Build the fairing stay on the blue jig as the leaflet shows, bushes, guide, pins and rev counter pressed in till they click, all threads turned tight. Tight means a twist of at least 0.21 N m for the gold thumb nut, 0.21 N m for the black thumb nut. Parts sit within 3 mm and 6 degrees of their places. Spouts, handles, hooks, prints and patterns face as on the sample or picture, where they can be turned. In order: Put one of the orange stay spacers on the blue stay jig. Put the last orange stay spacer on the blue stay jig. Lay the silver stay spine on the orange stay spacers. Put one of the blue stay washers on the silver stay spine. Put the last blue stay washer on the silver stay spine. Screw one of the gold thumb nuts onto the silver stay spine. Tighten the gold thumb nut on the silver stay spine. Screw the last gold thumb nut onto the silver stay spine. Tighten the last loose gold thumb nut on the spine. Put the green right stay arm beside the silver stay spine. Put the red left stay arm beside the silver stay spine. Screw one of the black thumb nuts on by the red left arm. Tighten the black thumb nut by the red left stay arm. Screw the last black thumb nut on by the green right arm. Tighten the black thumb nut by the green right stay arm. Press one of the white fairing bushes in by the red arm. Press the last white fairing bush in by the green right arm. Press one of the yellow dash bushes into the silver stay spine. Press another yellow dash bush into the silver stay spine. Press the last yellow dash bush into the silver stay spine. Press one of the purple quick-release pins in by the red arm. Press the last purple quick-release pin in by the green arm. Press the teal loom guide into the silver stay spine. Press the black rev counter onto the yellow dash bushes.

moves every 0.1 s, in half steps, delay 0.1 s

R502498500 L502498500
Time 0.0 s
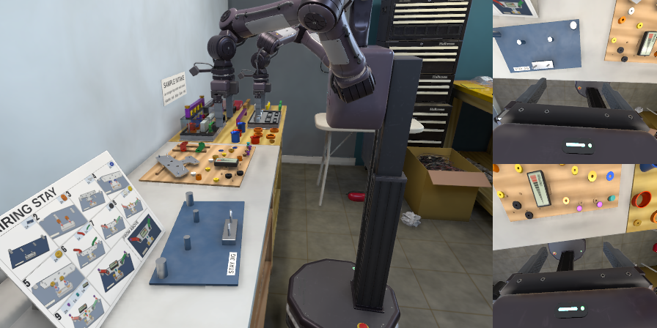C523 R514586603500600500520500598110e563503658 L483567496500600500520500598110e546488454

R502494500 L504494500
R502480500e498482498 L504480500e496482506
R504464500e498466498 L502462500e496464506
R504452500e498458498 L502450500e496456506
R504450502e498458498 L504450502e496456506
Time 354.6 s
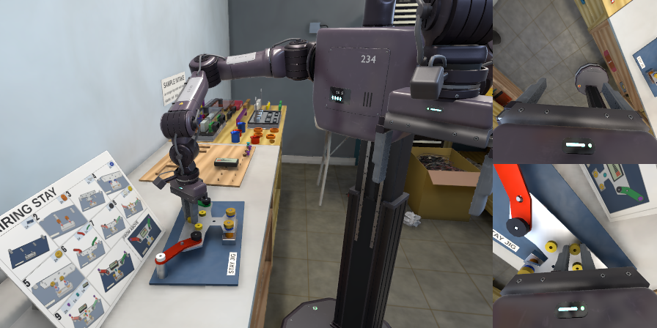C523 R458631453500600500424500565020e467532519 L559552344500600500432500574110e629473369

R503506505
R504502503
R504498503
hold
hold
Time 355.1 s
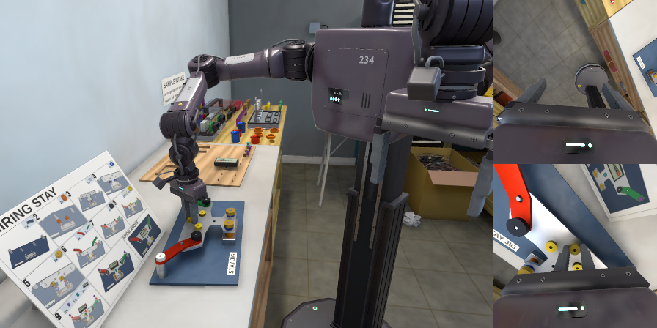C523 R458631453501600500424500565020e467532520 L558552343500600500432500573110e629473369

hold
hold
R502496502500500500510
hold
hold
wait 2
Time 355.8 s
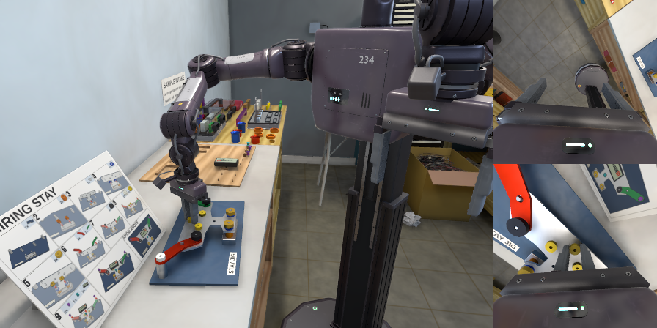C523 R458631454500600500424500565027e467531520 L559552343500600500432500574110e630473369

hold
R502490500
R502474500
R505458515
R513446543
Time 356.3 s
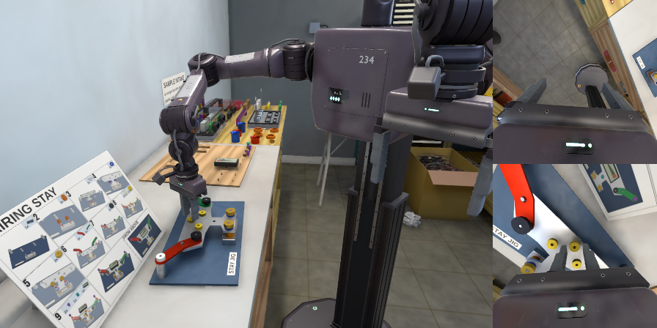C523 R458627454501600500424500565030e467530521 L558552343500600500432500574110e629473369

R520454571
R528478594
R530496607
R529502609
R529502609
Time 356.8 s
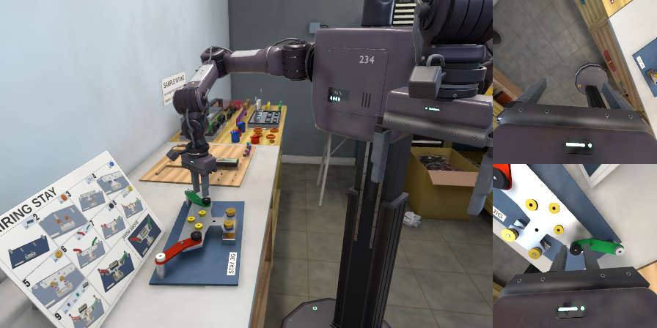C523 R464620477500600500424500565030e474527542 L559552344500600500432500574110e630473369

R531502607
R530502605
R530502607e585488578
R531500607e595490572
R531500607e599486561
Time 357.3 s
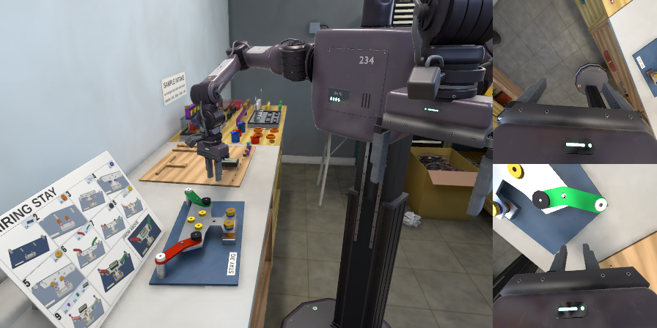C523 R472621506500600500424500565030e495523567 L559552344500600500432500574110e629473369

R529500607e599482548
R529502607e601484538
R530502605
R531500607
R529500609
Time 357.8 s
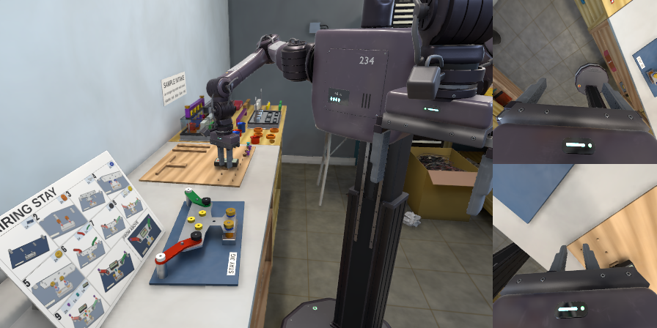C523 R480621536501600500424500565030e524518580 L558552344500600500432500574110e629474369

R529500607e577478504
R529500607e571482501
R530502605e556478496
R532502605e530454489
R531500607e503432484
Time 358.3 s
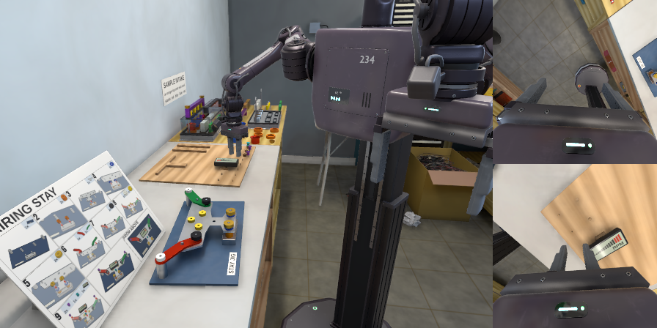C523 R487622565500600500424500565030e545511581 L559552344500600500432500574110e629473369

R529500607e481430482
R528504605e468442484
R529508607e462460487
R529510607e470486495
R527514596
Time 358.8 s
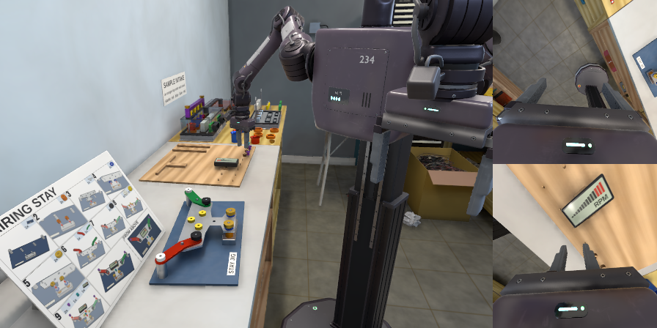C523 R495623595501600500424500565030e540496577 L558552343500600500432500574110e629473369

R524516582
R520514560
R513508539
R507504519
hold
